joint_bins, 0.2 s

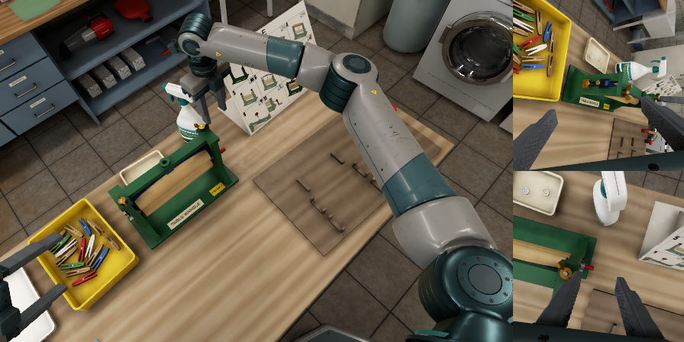R joints 83 60 -72 68 -98 99 28, 653 -589 266, 0 0 -100, -37 -93 0, 52. L joints 87 12 -90 48 135 -60 22, 797 -77 299, 1 -79 -62, 1 -62 79, 128. Torso joints 843. Base. Camera 313 -73 994, 20 -45 -87, -94 -34 -4

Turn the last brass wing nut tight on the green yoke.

127 126 128 138 128 128 129 104 128 127 128 126 128 127 127 255 128 128 128 128
